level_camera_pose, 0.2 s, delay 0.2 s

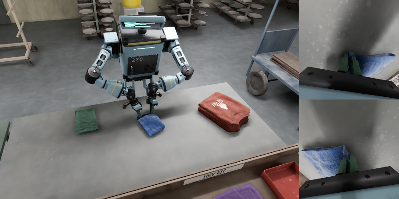R -46 1186 1142, 34 92 -21, -44 35 83, 6. L 46 1186 1193, -1 92 -39, 43 -35 -83, 10. Base. Camera 2004, 2 66 75, 100 -3 0
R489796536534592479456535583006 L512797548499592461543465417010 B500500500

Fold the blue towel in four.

R489795535533592479456535583005 L512796548499592461543465417006
